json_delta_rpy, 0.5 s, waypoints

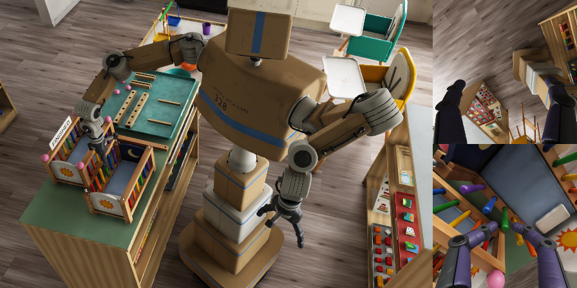R 428 -423 160, 0 1 -100, 30 95 1, 22, tips 0 -20 146, 0 18 146. L 325 374 455, 0 0 -100, 0 -100 0, 126, tips 0 75 146, 0 -74 147. Base. Camera 861 561 1439, -50 -42 -76, -67 74 4

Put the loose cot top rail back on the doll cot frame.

{"right": {"position": {"x": -53.2, "y": -18.6, "z": 61.5}, "rotation": {"roll": 0.0, "pitch": 0.0, "yaw": -9.6}, "grip": 0.27, "thumb": {"thumb_x": 0.0, "thumb_y": -5.9, "thumb_z": 0.0}, "index": {"index_x": 0.0, "index_y": 6.1, "index_z": 0.0}}, "left": {"position": {"x": -0.4, "y": 0.3, "z": 0.1}, "rotation": {"roll": -0.1, "pitch": 0.0, "yaw": 0.0}}, "base": {"forward": 0.3, "left": 0.1, "turn_left": 0.0}}
